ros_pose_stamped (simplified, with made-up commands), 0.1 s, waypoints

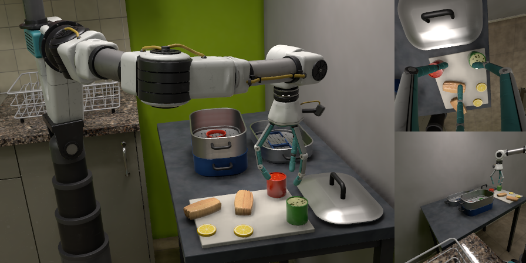R 436 -504 954, -1 0 -100, -86 -51 0, 72, tips 0 -43 199, 36 21 200, -37 21 199. Base. Camera -255 -1407 1527, 41 83 -37, 88 -47 -7
pose: {position: {x: 0.4356, y: -0.5036, z: 0.9541}, orientation: {x: -0.869, y: 0.495, z: 0.004, w: 0.000}}
gripper: {position: 0.0716}
thumb: {thumb_x: 0.0000, thumb_y: -0.0426, thumb_z: 0.1994}
index: {index_x: 0.0360, index_y: 0.0210, index_z: 0.1997}
middle: {middle_x: -0.0368, middle_y: 0.0212, middle_z: 0.1993}
base: {forward: 0.0000, left: 0.0000, turn_left: 0.000}

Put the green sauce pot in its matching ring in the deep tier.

pose: {position: {x: 0.4292, y: -0.5578, z: 0.9344}, orientation: {x: -0.868, y: 0.497, z: 0.002, w: -0.002}}
gripper: {position: 0.0708}
thumb: {thumb_x: 0.0000, thumb_y: -0.0425, thumb_z: 0.1993}
index: {index_x: 0.0363, index_y: 0.0213, index_z: 0.1997}
middle: {middle_x: -0.0370, middle_y: 0.0212, middle_z: 0.1992}
base: {forward: 0.0000, left: -0.0004, turn_left: 0.000}
